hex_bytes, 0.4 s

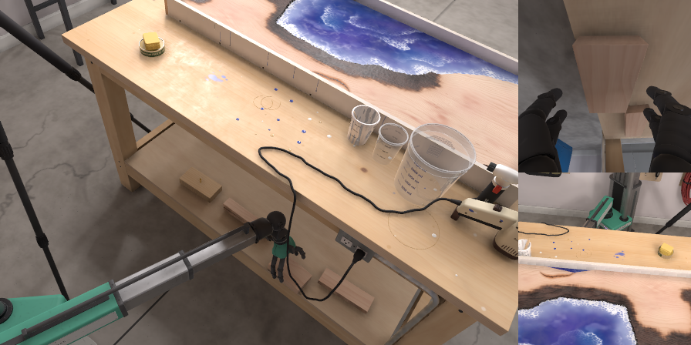R 252 1530 733, 31 91 -28, 67 0 75, 122, tips 19 -69 146, 18 69 147, -18 69 147, -18 -69 147. Camera 1870, 7 79 61, 100 -9 0

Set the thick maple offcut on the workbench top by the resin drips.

7AF835827800800800095800800800800800800800800800800800800
